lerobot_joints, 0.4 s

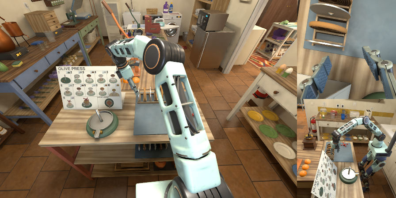R joints -8 49 28 64 -36 80 107, 612 166 158, 3 -28 -96, -93 -36 7, 66. Torso joints 396. Base. Camera 1 128 656, 72 -6 -70, -9 -100 0
{"j1.pos": -8.3, "j2.pos": 48.8, "j3.pos": 28.1, "j4.pos": 64.2, "j5.pos": -36.2, "j6.pos": 80.1, "j7.pos": 106.6, "grip.pos": 48, "t1.pos": 396.3, "forward.pos": 0.0, "left.pos": 0.0, "turn_left.pos": 0.0}

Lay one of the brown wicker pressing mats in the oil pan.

{"j1.pos": -6.2, "j2.pos": 53.3, "j3.pos": 20.6, "j4.pos": 56.2, "j5.pos": -36.2, "j6.pos": 82.5, "j7.pos": 113.9, "grip.pos": 48, "t1.pos": 396.4, "forward.pos": 0.0, "left.pos": 0.0, "turn_left.pos": 0.0}
